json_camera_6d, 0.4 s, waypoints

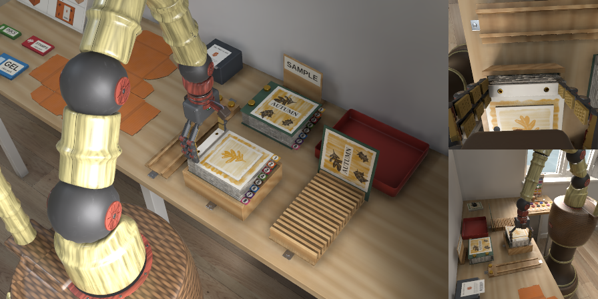R -46 -18 1597, 8 66 75, 62 -62 48, 119. Base. Camera 2075, -8 -66 -75
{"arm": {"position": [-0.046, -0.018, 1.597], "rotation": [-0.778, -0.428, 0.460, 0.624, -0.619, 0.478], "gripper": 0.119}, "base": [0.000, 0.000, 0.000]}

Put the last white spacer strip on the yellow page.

{"arm": {"position": [-0.046, -0.018, 1.597], "rotation": [-0.777, -0.428, 0.461, 0.624, -0.620, 0.476], "gripper": 0.132}, "base": [0.000, 0.000, 0.000]}
